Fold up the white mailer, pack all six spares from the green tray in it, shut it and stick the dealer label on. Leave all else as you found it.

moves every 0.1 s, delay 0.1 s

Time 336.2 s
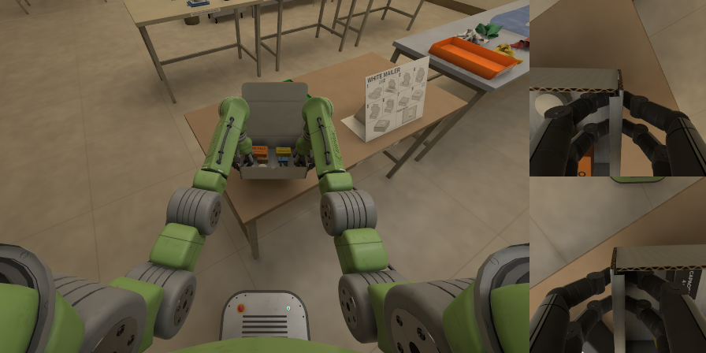C555 R534660378500600499400500500002t519492645i518510646m482510646r482492646e541605301 L472660378500600499400500500002t519507645i518489646m482489645r482508646e458605302 E500555

R480519524 L480519524
R484519518 L485520518
R491516510 L492517509
R496513503 L497514503
R499512499 L500512499
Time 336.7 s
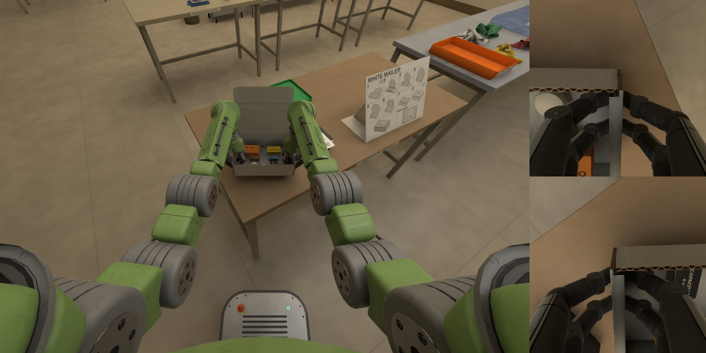C555 R526670388500600499400500500002t519492645i518510646m482510646r482492646e537603311 L464671388500600499400500500002t519507645i518489646m482489645r482508646e455605311 E500555

R500513498 L500513498
R500514499 L500514498
R500513500 L500513499
R500507500 L500507499
R500501498
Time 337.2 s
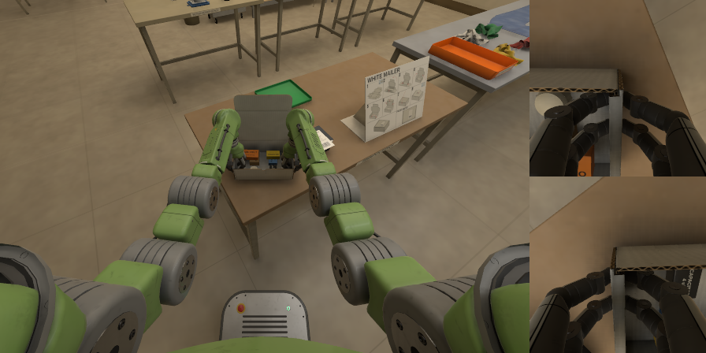C555 R526678389500600500400500500002t519492645i518510646m482510646r482492646e536605312 L464678389500600500400500500002t519507645i518489646m482489645r482508646e455607312 E500555

hold
hold
R500499499500500500500t500523487i500466479m500465477r500533480 Lt500477486i500534479m500533479r500470483
Rt500508496i500487495m500486494r500512495 Lt500492496i500513495m500513495r500489496
Rt500499500i500500501m500500501r500500501 L500499499t500501500i500500501m500499500r500500501
